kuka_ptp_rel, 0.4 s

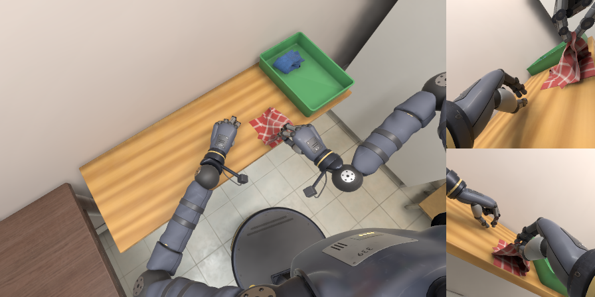R joints 81 30 -125 136 -22 -92 111, 440 -29 85, 62 20 -76, 72 24 65, 0, tips 15 43 123, 22 54 125, 4 52 124, -10 43 56, -22 42 51. L joints 17 45 -42 112 14 -12 30, 539 99 36, 54 -43 -72, -57 45 -69, 6, tips 15 -36 124, 24 -57 125, 6 -57 125, -10 -40 66, -21 -39 59. Torso joints 639. Base. Camera 228 238 751, 33 -10 -94, -32 -95 -1

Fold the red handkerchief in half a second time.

R: PTP_REL {A1 -5.22, A2 2.63, A3 -2.14, A4 -1.37, A5 -10.54, A6 3.70, A7 -0.36}
L: PTP_REL {A1 -0.05, A2 -0.03, A3 0.01, A4 -0.03, A5 -0.04, A6 0.04, A7 -0.02}
L: GRIP(5.8)
